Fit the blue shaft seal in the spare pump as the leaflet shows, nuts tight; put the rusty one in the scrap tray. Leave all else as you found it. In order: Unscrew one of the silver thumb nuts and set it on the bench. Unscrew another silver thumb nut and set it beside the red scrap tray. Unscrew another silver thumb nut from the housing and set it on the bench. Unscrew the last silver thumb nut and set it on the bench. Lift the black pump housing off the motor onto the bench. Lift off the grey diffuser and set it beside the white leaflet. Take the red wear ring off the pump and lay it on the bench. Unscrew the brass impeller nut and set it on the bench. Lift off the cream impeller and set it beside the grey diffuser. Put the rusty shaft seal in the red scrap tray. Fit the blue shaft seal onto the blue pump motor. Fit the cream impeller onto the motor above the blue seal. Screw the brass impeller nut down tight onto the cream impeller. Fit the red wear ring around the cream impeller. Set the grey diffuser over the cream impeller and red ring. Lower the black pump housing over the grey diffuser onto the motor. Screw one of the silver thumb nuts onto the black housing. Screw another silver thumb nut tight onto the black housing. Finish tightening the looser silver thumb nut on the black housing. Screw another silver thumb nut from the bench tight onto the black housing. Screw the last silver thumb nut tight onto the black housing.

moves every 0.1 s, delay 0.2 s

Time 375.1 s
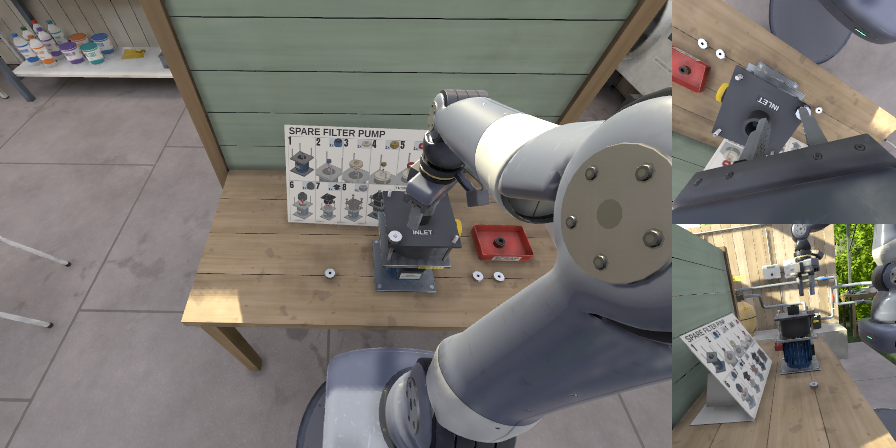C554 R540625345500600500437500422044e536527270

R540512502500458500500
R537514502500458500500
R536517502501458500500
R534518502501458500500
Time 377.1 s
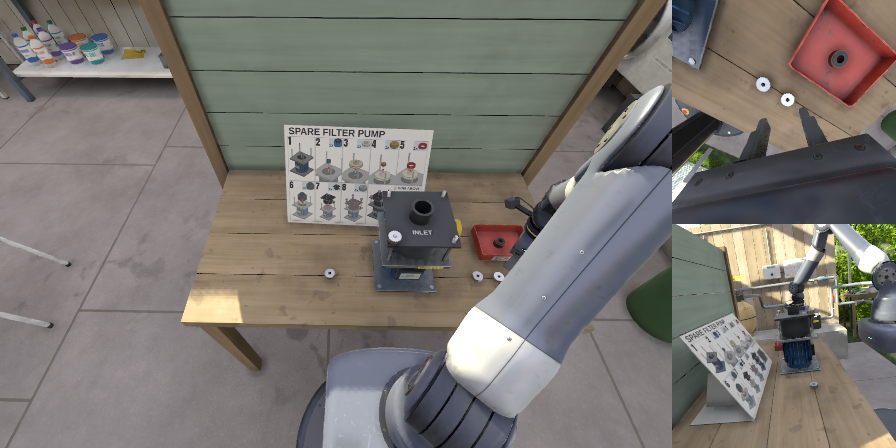C554 R609679349500600499560501580044e576553310

R500504499
hold
hold
hold
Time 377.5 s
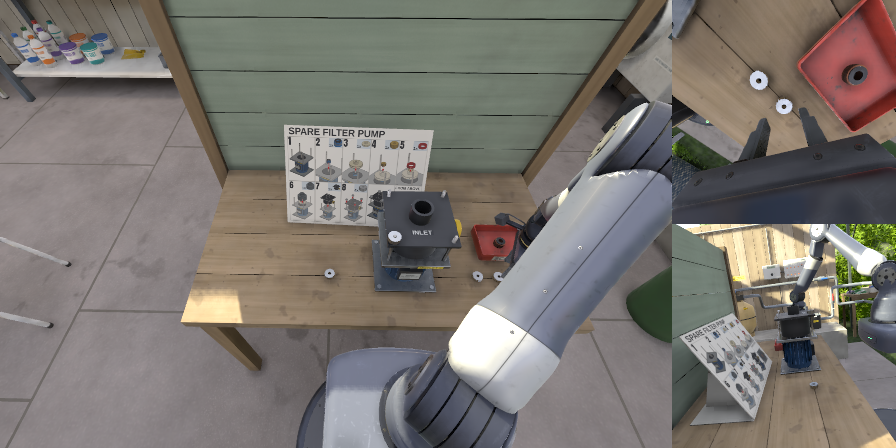C554 R610688349500600499545501590044e580559314

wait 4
R499499500
hold
R499499500
hold
hold
R499513500
R500526500501500499500
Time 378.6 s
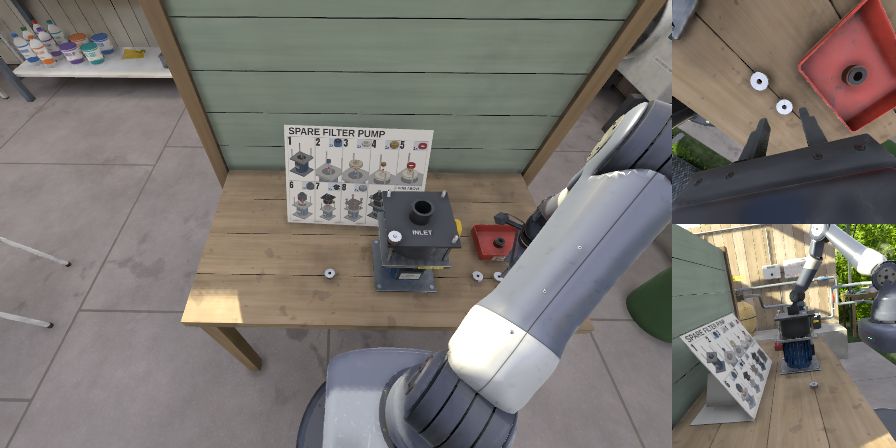C554 R610688350500600499545501589044e580558314

R500529500
R500523500
R500516500
R499509499
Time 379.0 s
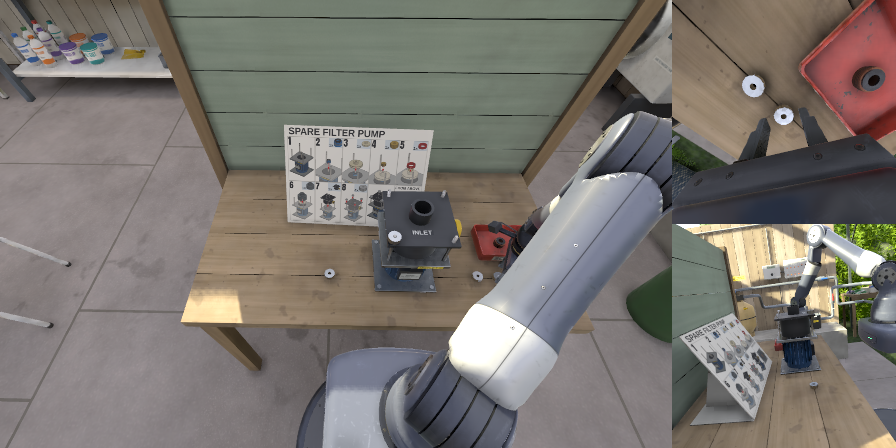C554 R610698350500600500545500589044e583564317

R499504499
hold
hold
R500499499500501500492
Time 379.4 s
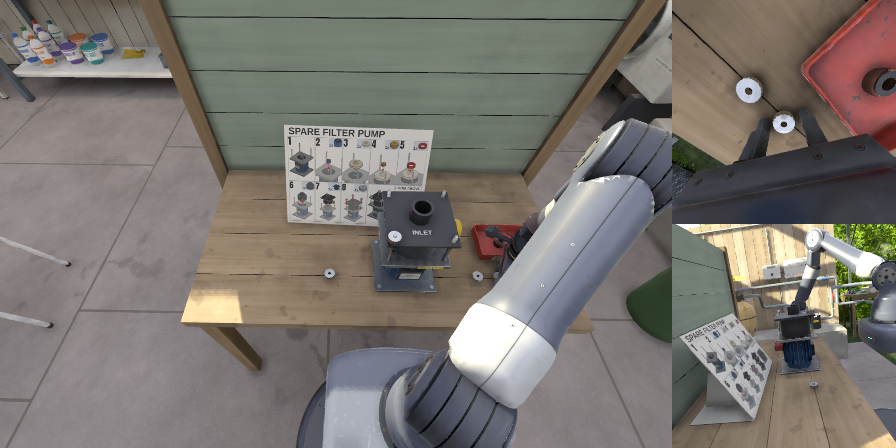C554 R610702350501600500545500589044e584568319

R500499499500501501460
R500499500500500501460
R500499500500500500466
hold
hold
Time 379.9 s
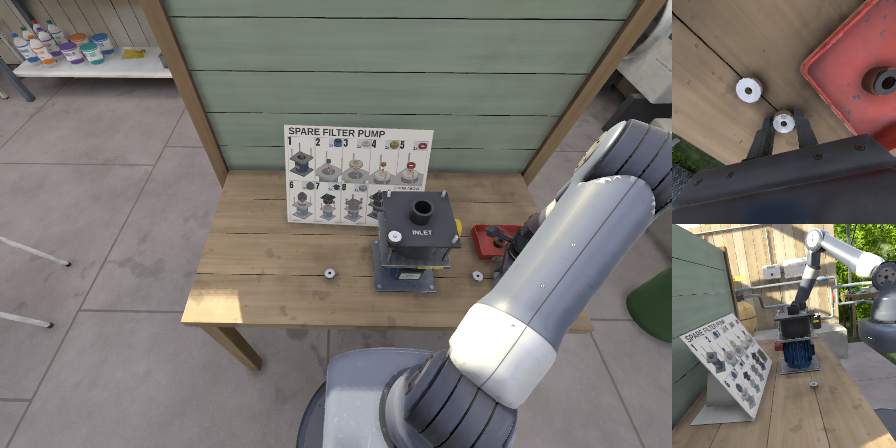C554 R610702350500600500545500589026e585568319

hold
R500498499
R500491499500499500500
R499480500500497500500
R493467503500491500500
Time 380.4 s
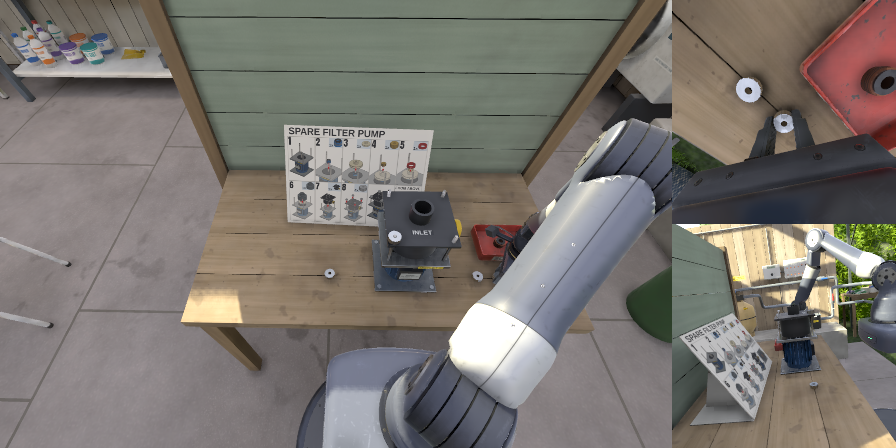C554 R610701350500600500545500589025e584568319

R486458507500485500500
R479453510500479500500
R475453512500475500500
R472453514500472501500
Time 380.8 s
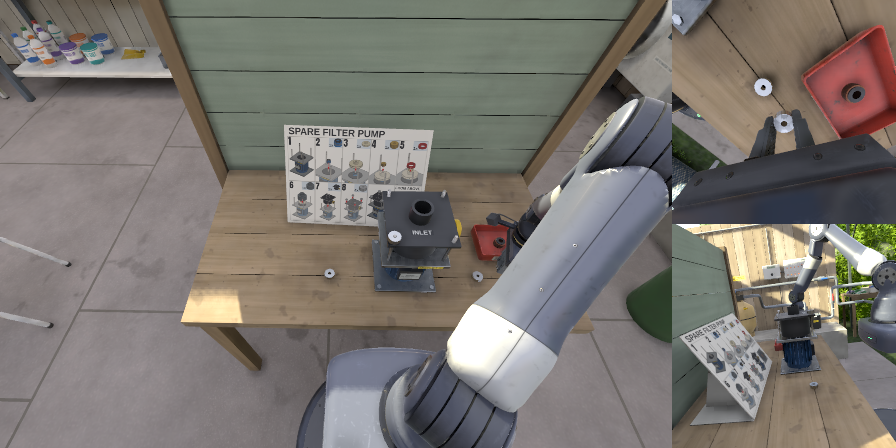C554 R606686352500600500529500596025e578558315

R471455515500470501500
R470455516500469501500
R469456517500468500500
R469458517501468500500
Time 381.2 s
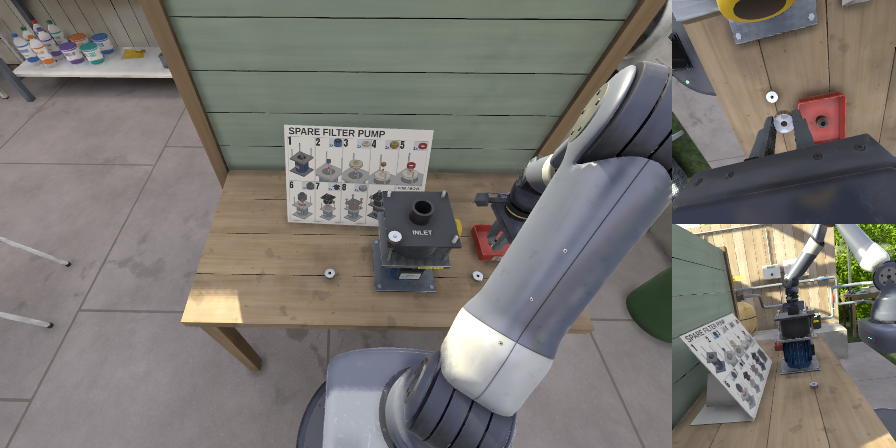C554 R593665358500600500485500599025e565546309

R468458517501469501500
R467459517500470501500
R466460518500472500500
R466462519500475500500
